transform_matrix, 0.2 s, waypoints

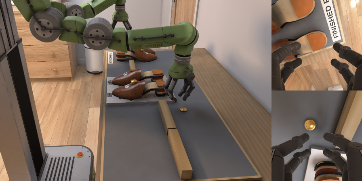R 630 -230 63, -2 0 -100, -97 -24 2, 26, tips 18 -21 146, 18 21 146, -18 21 147, -18 -21 147. L 423 412 128, 0 0 -100, -93 38 0, 61, tips 19 38 146, 18 -38 146, -18 -39 147, -18 38 147. Base. Camera 384 -1086 565, 8 87 -48, 100 -8 1
right matrix: 0.243 -0.970 -0.021 0.630 -0.970 -0.243 0.004 -0.230 -0.009 0.019 -1.000 0.063; gripper: 0.026; thumb: 0.018 -0.021 0.146; index: 0.018 0.021 0.146; middle: -0.018 0.021 0.147; ring: -0.018 -0.021 0.147
left matrix: -0.377 -0.926 -0.002 0.423 -0.926 0.377 0.005 0.412 -0.003 0.003 -1.000 0.128; gripper: 0.061; thumb: 0.019 0.038 0.146; index: 0.018 -0.038 0.146; middle: -0.018 -0.039 0.147; ring: -0.018 0.038 0.147
base: 0.000 0.000 0.000

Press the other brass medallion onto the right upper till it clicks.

right matrix: 0.261 -0.965 -0.002 0.647 -0.965 -0.261 0.002 -0.240 -0.002 0.002 -1.000 0.048
left matrix: -0.377 -0.926 -0.003 0.423 -0.926 0.376 0.004 0.412 -0.003 0.004 -1.000 0.128; index: 0.018 -0.039 0.146; middle: -0.018 -0.038 0.147
